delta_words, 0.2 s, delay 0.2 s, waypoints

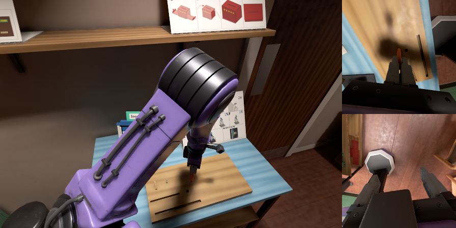R 481 353 -192, 0 100 0, 66 0 -76, 94. L 95 591 403, 0 100 0, -25 0 -97, 8. Base. Head 49 37. Camera 745, 0 60 80, 100 0 0

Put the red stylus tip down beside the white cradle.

R left 1 down 1 away 1 tipaway 0 L right 10 up 20 away 100 close 8 B500500500
